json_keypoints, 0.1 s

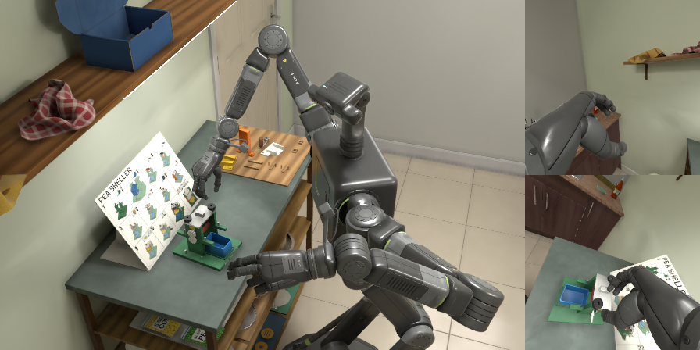R 382 -233 221, 0 2 -100, 83 56 1, 34, tips 15 23 125, 24 71 125, 6 72 126, -10 40 66, -22 40 59. L 333 421 508, 61 -45 -65, -80 -35 -50, 61, tips 15 -8 124, 24 -85 125, 6 -85 125, -10 -40 66, -21 -39 59. Base. Camera 406 1268 1382, -11 -80 -59, -99 16 -3
{"right": {"points": [382.0, -235.7, 340.9, 359.7, -248.4, 220.7, 404.2, -218.2, 221.3], "thumb": [15.4, 22.6, 124.6], "index": [23.6, 71.1, 125.2], "middle": [6.3, 71.7, 125.6], "ring": [-9.6, 40.2, 65.9], "little": [-21.7, 39.5, 59.3]}, "left": {"points": [260.8, 474.9, 586.3, 301.1, 406.5, 487.6, 365.9, 434.7, 528.0], "thumb": [14.8, -8.3, 124.4], "index": [23.9, -84.7, 125.4], "middle": [6.1, -84.7, 125.3], "ring": [-9.8, -40.0, 65.8], "little": [-21.5, -39.5, 59.5]}, "base": [0.0, 0.0, 0.000]}

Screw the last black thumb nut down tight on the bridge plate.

{"right": {"points": [378.6, -248.0, 352.5, 356.9, -256.2, 231.7, 401.2, -225.8, 233.6], "thumb": [15.8, 22.4, 124.6], "index": [23.6, 70.4, 125.1], "middle": [6.2, 71.6, 125.7], "ring": [-9.6, 40.3, 65.2], "little": [-21.3, 39.5, 58.7]}, "left": {"points": [260.9, 475.1, 586.3, 301.1, 406.6, 487.5, 366.0, 434.9, 528.0], "thumb": [14.9, -8.1, 124.3], "index": [23.8, -84.9, 125.4], "middle": [6.0, -84.9, 125.3], "ring": [-9.8, -40.0, 65.9], "little": [-21.3, -39.5, 59.5]}}
